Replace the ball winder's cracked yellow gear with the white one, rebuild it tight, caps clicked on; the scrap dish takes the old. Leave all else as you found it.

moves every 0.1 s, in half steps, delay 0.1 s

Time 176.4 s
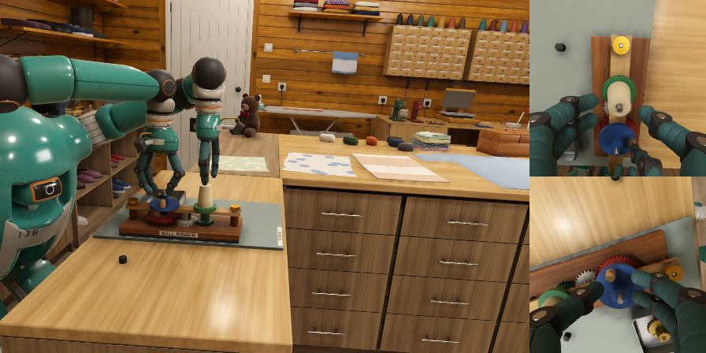C517 R445576459500600500404500528029t500476646i512522647m488523647e395516406 L473565468500600500498500400042t500531645i512472646m488471647e446526535

R479542433 L539528563
R478542431 L537556564
R478540431 L536570562
R478540431e469512447 L536570560e504528553
R479540433 L536570560e501526550
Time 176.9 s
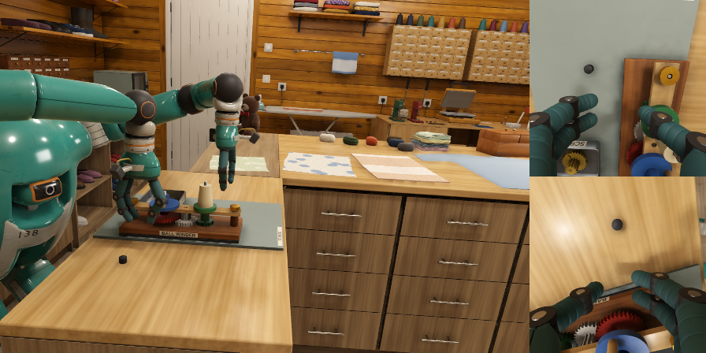C517 R439587440500600500404500528029t500476646i512522647m488523647e389520388 L483577485500600500498500400043t500531645i512471646m488471647e448531548

R480536437 L535566558e501528544
R484530450 L526560542e500526534
R489524464 L514550523
R493512479 L506526511
L501508504
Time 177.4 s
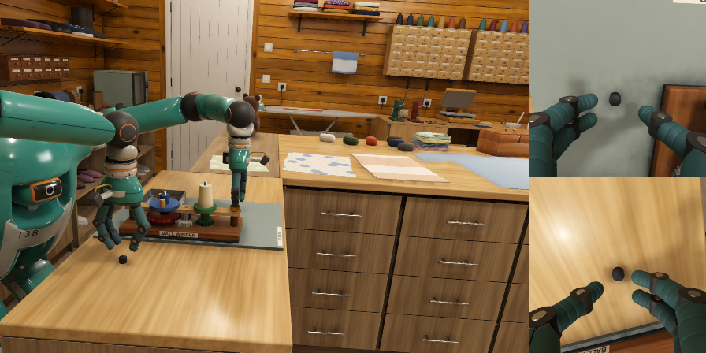C517 R435595427500600500404500527029t500476646i512522647m488523647e381523377 L489593496500600500498500400043t500531645i512471646m488471647e448538558

hold
hold
R503516501t500505500i500496500m500496500 L499514498t500496500i500503500m500504500
R504530501t500503499i500498499m500498499 L499526498t500488500i500511500m500511500
R503532501t500507498i500494499m500495499 L500530500t500496499i500502500m500503499
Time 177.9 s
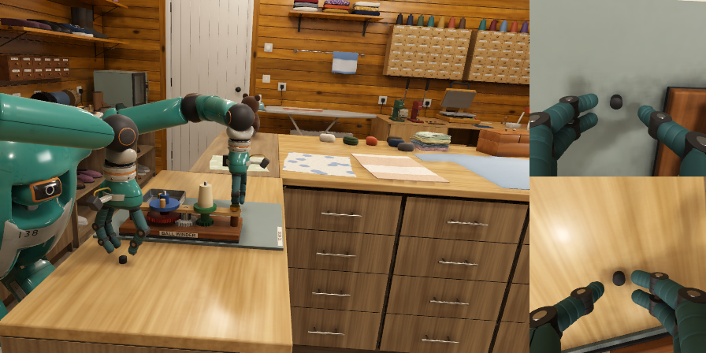C517 R435597426500600500404500527026t500478646i512521647m488521647e381524377 L489595496500600500498500400040t500529645i512472646m488472647e448539558

R501524502t500502500i500499500m500499500 L500524500t500498500i500501500m500502500
Rt500505498i500496499m500496499 L500512500t500496500i500504500m500505500
R500504500t500499501i500500501m500499501 Lt500496500i500504500m500504500
Rt500502500i500497500m500498500 Lt500496500i500504500m500505500
Rt500498502i500501501m500500501 Lt500499500i500501500m500501500
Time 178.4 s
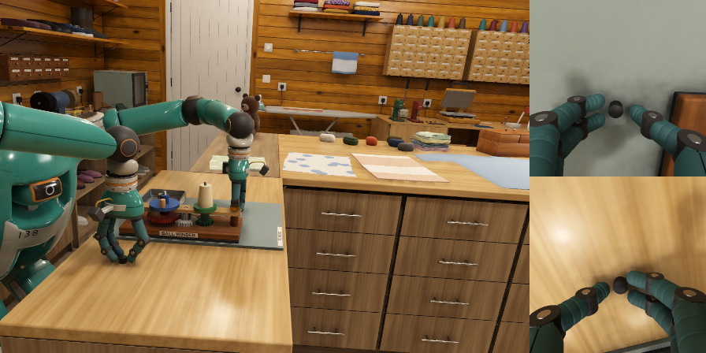C517 R435602427500600500404500527018t500482645i512518646m488518646e383527377 L489599496500600500498500400024t500521645i512479646m488480646e449541558

Rt500502500i500497500m500497500 L500502500t500495499i500503499m500504499
R497500499t500504500i500495500m500496500 Lt500496500i500504500m500505500
R497502497t500505500m500495500 L500504500t500496500
Rt500504500i500495500m500496500 Lt500497501i500503501m500504501
Rt500504500i500495500m500496500 Lt500496500i500504500m500504500
Rt500499500i500495500m500495500 Lt500496500i500504500m500505500
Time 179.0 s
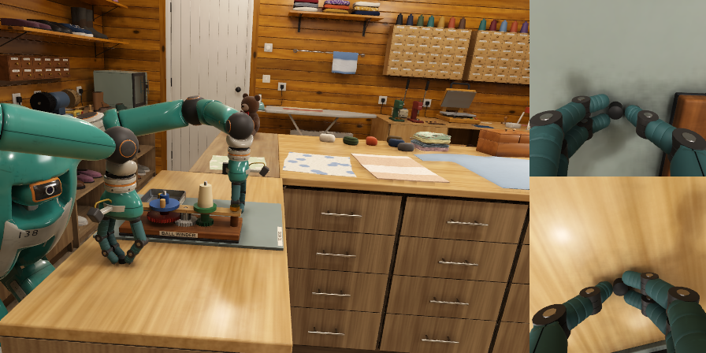C517 R435602426500600500404500527009t500486645i512512647m488513647e382527376 L489600496500600500498500400015t500516645i512483646m488485647e449541558

Rt500501500i500499500m500499500 Lt500495500i500505500m500505500
Rt500505498i500498499m500498499 Lt500501500i500504500m500501500
Rt500509497i500497498m500497498 Lt500501500i500505500
Rt500510496i500495497m500494497 Lt500498499i500501500m500503499
Ri500494497 Lt500493498i500501499m500505498
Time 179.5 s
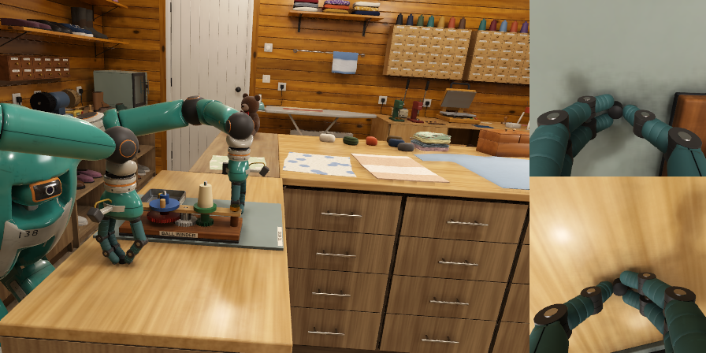C517 R435602426500600500404500527007t500488645i512511647m488512647e382527376 L489600496500600500498500400009t500514646i512488647m488488647e449541558

R500498500i500494498m500492498 L500496500t500492498
R501490502 L500490500t500494498m500504499
R502466508m500493497 L496466495i500503498
R506444519 L491440486t500495498i500505498m500506498
R513434546 L481424466t500494498
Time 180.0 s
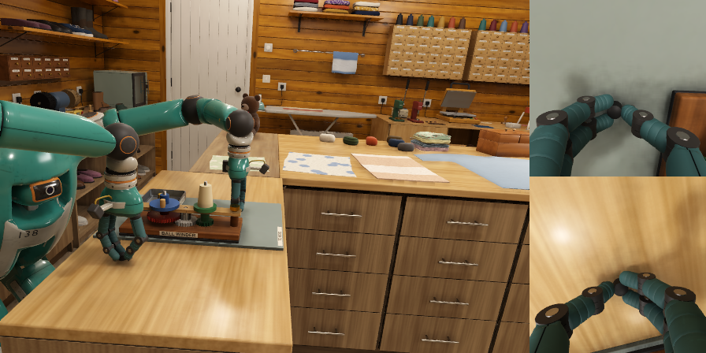C517 R435599427500600500404499528005t500489645i512510646m488512647e382525377 L489597496500600500498500400007t500512645i512487646m488488647e448540558

R520436569 L470422451
R525440580e534466567 L464422440i500504499
R526442582 L462424439
R524442583 L462424439
R524444583 L462426439e488460441
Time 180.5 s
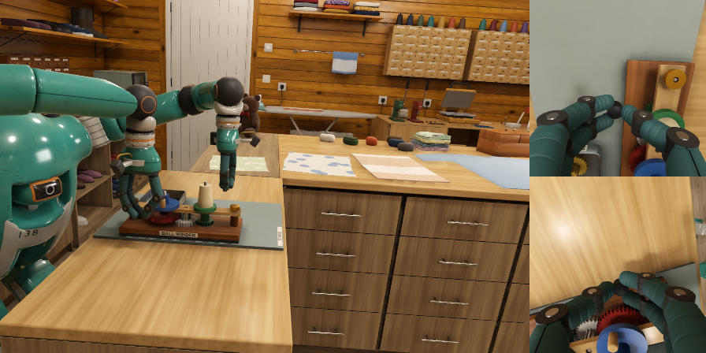C517 R441581445500600500404500527005t500489645i512510646m488512646e389517391 L481575482500600500498500400006t500512645i512488646m488489647e448531547

R526444582 L463434436e485464440
R524454576 L464452438e486472442
R517488553 L475492460
R508522527 L488528483
R505524509 L499528496
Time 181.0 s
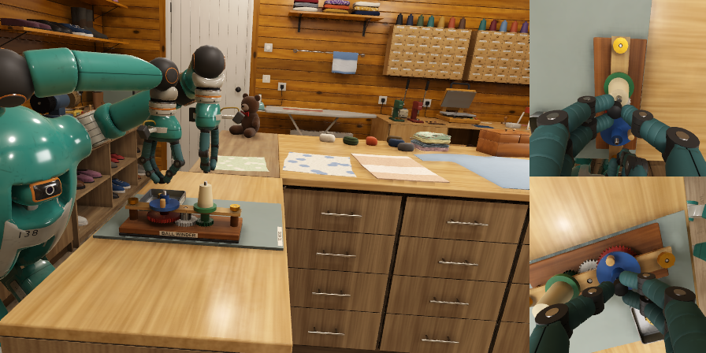C517 R447570465499600500404499528005t500489645i512510646m488512646e396514411 L472562467500600500498500400006t500512645i512488646m488489647e445523533

L502510499
L500500500
hold
R500502500
R500506500 L500506500
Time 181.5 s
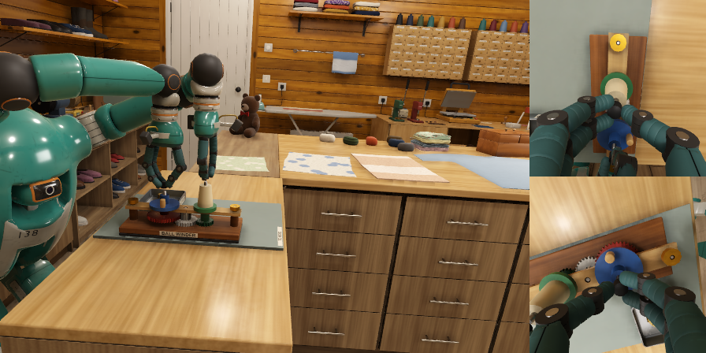C517 R447573466500600500404500528005t500489645i512510646m488512646e397515411 L471565466500600500498500400006t500512646i512488646m488489647e445525534

R500510500 L497510499
R500510500 L499510498
R500510500 L499508498
R500510500 L500510500
R500510500 L500510500
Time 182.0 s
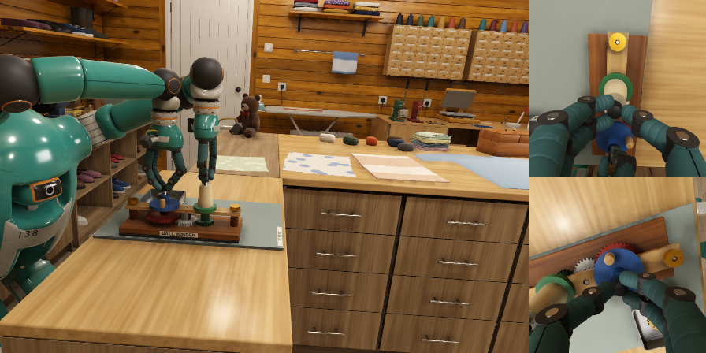C517 R447575466500600500404500528005t500489645i512510646m488512646e397516411 L471567466500600500498500400006t500512645i512488646m488489647e446526534

L500508500
R500502500
hold
hold
Rt500504499i500497499m500496499 Lt500497499i500502499m500503499
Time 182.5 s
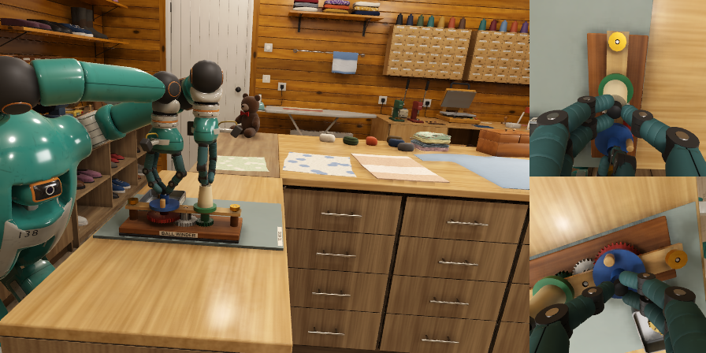C517 R447576466500600500404500528005t500489645i512510646m488512646e397517410 L471569466500600500498500400006t500511645i512488646m488489647e446526534

R500502500t500501500i500499500m500499500 L500502500t500499500i500501500m500501500
Rt500498500i500502500m500502500 Lt500502500i500498500m500498500
R500500500t500497500i500503500m500503500 L500500500t500503500i500497500m500497500
Rt500496500i500504500m500504500 Lt500504500i500495500m500496500
R500498500t500492500i500510500m500508500 L500498500t500508500i500491500m500491500
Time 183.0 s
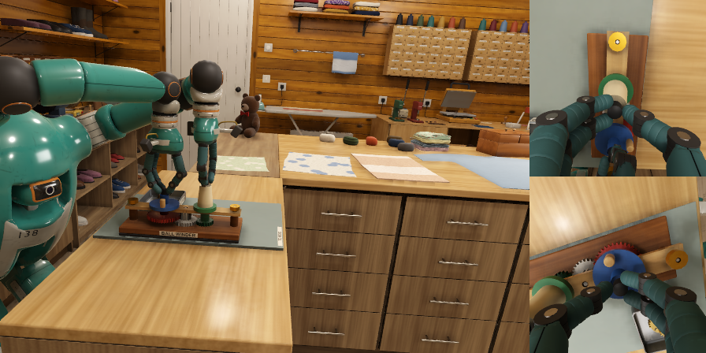C517 R447577466500600500404500528009t500486645i512511647m488514646e397517410 L471569466500600500498500400009t500514646i512487646m488487647e446526534

R500488500t500491500i500511500m500508500 L500490500t500510499i500490500m500490499
R496480501 L499480503i500494500
R485480505i500504500 L499478515t500504500m500496500
R475484508 L501484529
R469492510 L502492533
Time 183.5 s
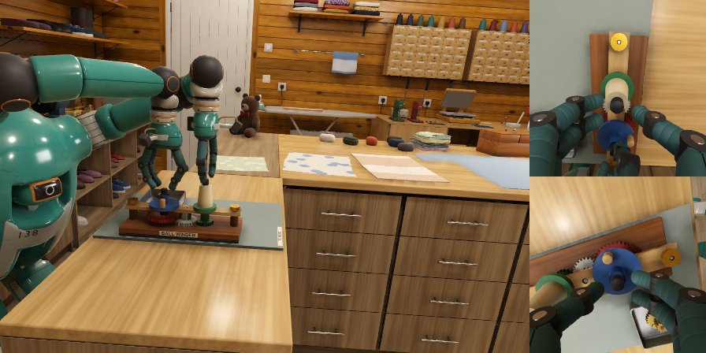C517 R446573466500600500404500528028t500477646i512523647m488522647e396515410 L471566467500600500498500400030t500524645i512477646m488477646e446525535

R471498509 L501496531
R483506505 L501500516
R496512501
R500518500 L500502500
R500520500
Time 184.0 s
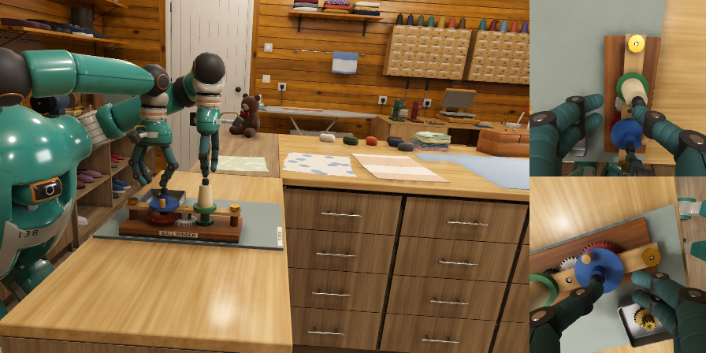C517 R440573468500600500404500528029t500477645i512523647m488523647e395514409 L472564473500600500498500400030t500524646i512477646m488477647e446525540

R500526500t500498501
R500532500
R498534501 L502508499
R498532501t500495503 L502514499
R498532501 L503518501
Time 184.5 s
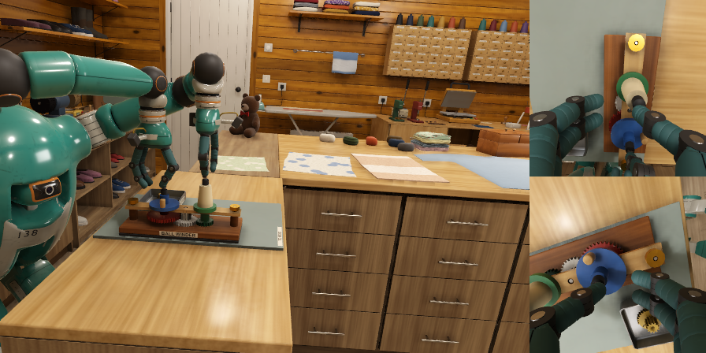C517 R441574468503600500404503528026t500479643i512523647m488523647e395514408 L471565473500600500498500400030t500524646i512477646m488477647e446525541

R498530501t500494504 L504522501
R498520501t500493504 L505528503
R500508500t500493504 L505532503t500502501
R502498499e500496506 L504534505
R506492498t500495503 L504534505t500503502
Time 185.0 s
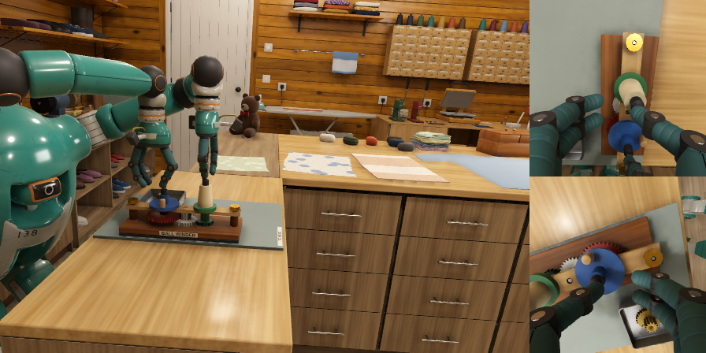C517 R440574468502600500404502528029t500476645i512523647m488523647e395514409 L471566473501600497498497400028t500522644i512477646m488477647e446526542

R517490495 L504534505t500504503
R529494493t500502499 L504532505
R533502492t500504498 L504522505
R531510492 L504510505t500505504
R519520494 L503500503
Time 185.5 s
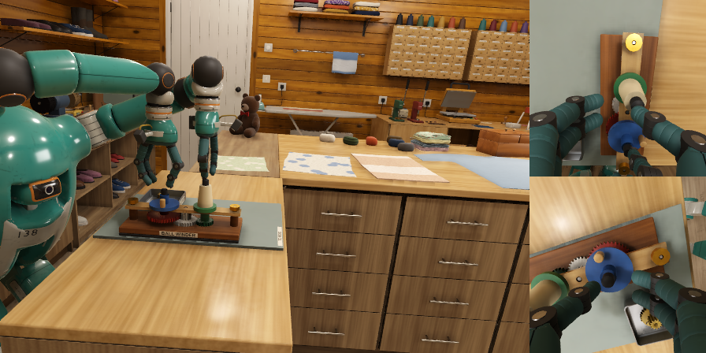C517 R444572467500600500404500528032t500474647i512523647m488523647e396514411 L471566473501600497498497400029t500523644i512477646m488477647e446526543

R508526498t500501499 L504492499
R502518499 L501492485
R500506500 L499494471t500500499
L498502467t500498498
L500510473t500497498
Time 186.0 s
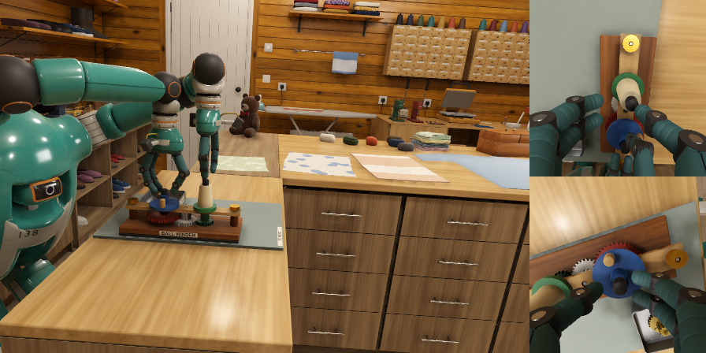C517 R447577466500600500404500528029t500476645i512523647m488523647e397517411 L471565470500600500498500400033t500527647i512477646m488477647e446525538

L501520483t500498499
L500526494
L500518500
hold
hold
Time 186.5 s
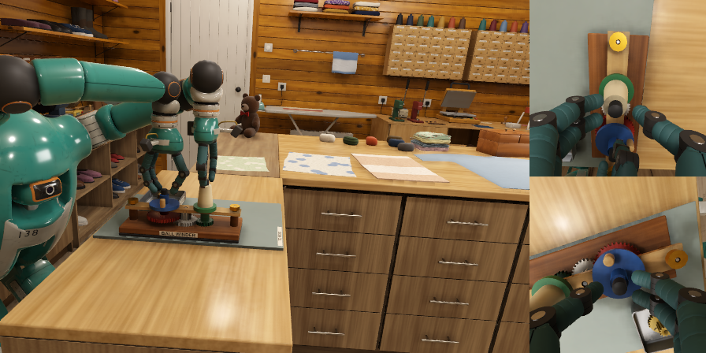C517 R447577466500600500404500528029t500476645i512523647m488523647e397517411 L472569466500600500498500400030t500524646i512477646m488477647e447527534

L500502500
hold
hold
R500502500t500505500i500495500m500495500 Lt500495500i500504500m500506500
R500504500 L500502500
Rt500505500i500495500m500495500 Lt500495500i500504500m500506500
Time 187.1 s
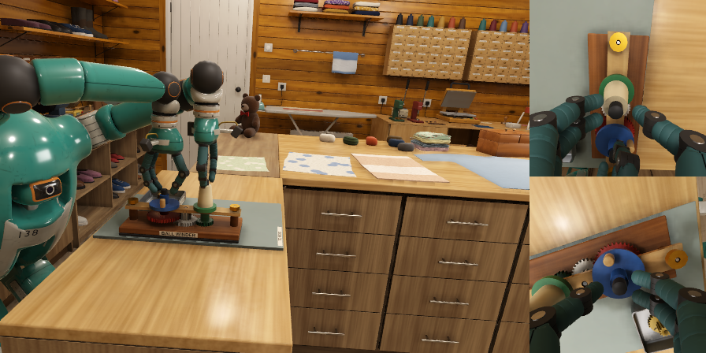C517 R447577466500600500404500528028t500477645i512522647m488522647e397517411 L472569467500600500498500400029t500523646i512478646m488477647e447527535

Rt500505500i500495500m500495500 Lt500495500i500504500m500506500
Rt500505500i500495500m500495500 Lt500495500i500504500m500506500
Rt500505500i500495500m500495500 Lt500495500i500504500m500506500
Rt500505500i500495500m500495500 Lt500495500i500504501m500506500
Rt500505500i500495500m500495500 Lt500495500i500504500m500506500
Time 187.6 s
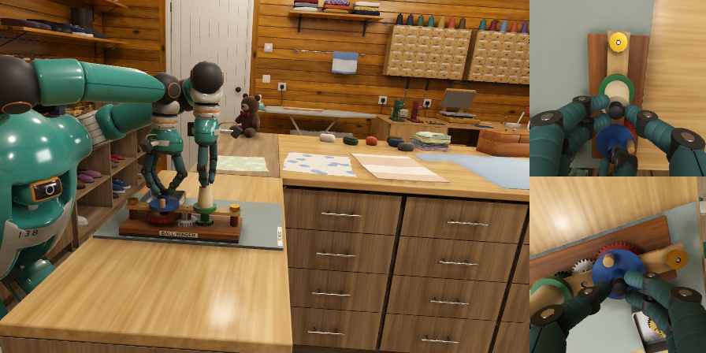C517 R447577466500600500404500528012t500485645i512514647m488514647e397517411 L472569467500600500498500400013t500515646i512484646m488487647e447527535

Rt500499500i500495500m500495500 Lt500499500i500505500m500503500
Rt500499500i500494500m500499500 Li500506499m500501499
Rt500504499i500498499m500497499 Lt500500499i500505500
Rt500509497i500497498m500496498 Lt500495498i500501499m500504498
R502498499 L500498500t500491497i500502498m500507498
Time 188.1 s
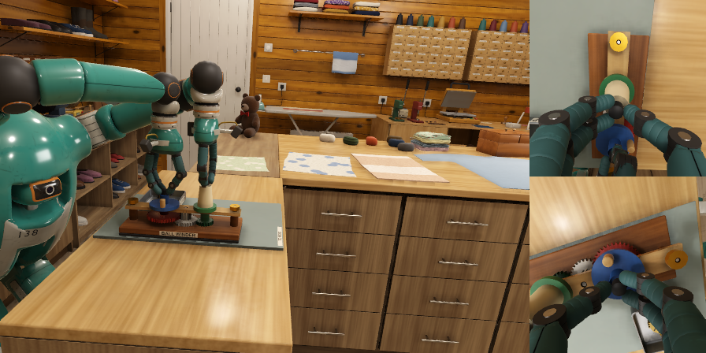C517 R447577466500600500404500527008t500485646i512510647m488511647e397517411 L472569467500600500498500400008t500514646i512489647m488489647e447527535

R500496500t500508497i500496498m500495498 L500496500i500503498
Ri500495498m500494498
Lt500492497i500505498m500507497
Rt500509497i500494498m500493497 Lt500491497m500508497
Rt500510496m500492497 Lt500490496i500506498m500509497
Rt500507497i500495498m500494498 Lt500493497i500504499m500506498
Rt500502499i500499499m500498499 Lt500498499i500501499m500502499
R500500500t500499500i500501500m500501500 L500500500t500501500i500499500m500499500
Rt500498500i500503500m500502500 Lt500502500i500497500m500498500
R500498500t500497500i500504500m500504500 L500500500t500503500i500496500m500497500
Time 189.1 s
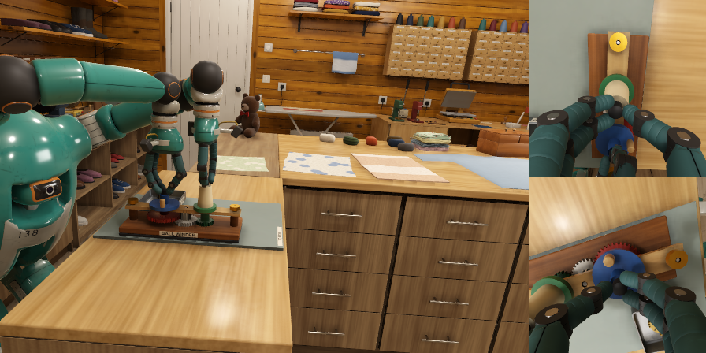C517 R447577466500600500404500528008t500486646i512511647m488512647e397517411 L472569467500600500498500400008t500514646i512488646m488489648e447527535

Rt500496500i500505500m500505500 Lt500504500i500495500m500496500
R500496500t500489500i500512500m500512500 L500496500t500511499i500488500m500485499
R500482500t500482500i500519500m500518500 L500480500t500518499i500481500m500479499
R496464499t500484499i500517500 L497462505i500485500m500482499e489478499
R474448489m500510499 L488452527t500510500m500490500
